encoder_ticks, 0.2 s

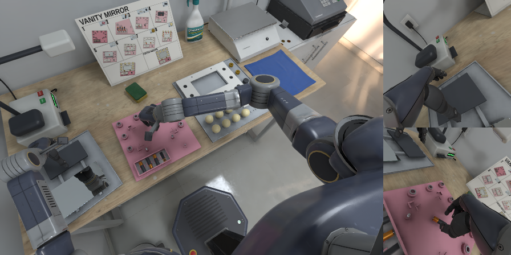R joints 11 65 -89 83 37 -62 50, 512 81 938, 0 0 -100, 87 49 0, 12, tips 15 27 125, 15 66 125, 6 44 75, -10 40 66, -21 39 60. L joints 64 50 -60 75 40 -64 6, 572 437 941, 0 -1 -100, -98 -18 0, 96, tips 15 12 123, 21 -106 124, 4 -106 125, -13 -107 122, -28 -104 102. Torso joints 656. Base. Camera 153 118 1611, 37 -24 -90, -49 -87 3
2171,2786,1039,2989,2473,1344,2617,12,15,27,125,15,66,125,6,44,75,-10,40,66,-21,39,60,2775,2618,1361,2897,2501,1317,2111,96,15,12,123,21,-106,124,4,-106,125,-13,-107,122,-28,-104,102,656,0,0,2048

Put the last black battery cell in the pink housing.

2175,2770,1030,2979,2461,1361,2612,13,15,27,125,16,66,125,6,44,74,-10,40,66,-21,39,60,2775,2619,1361,2897,2501,1317,2111,96,15,12,123,21,-106,124,4,-106,125,-13,-107,122,-28,-104,102,656,0,0,2048
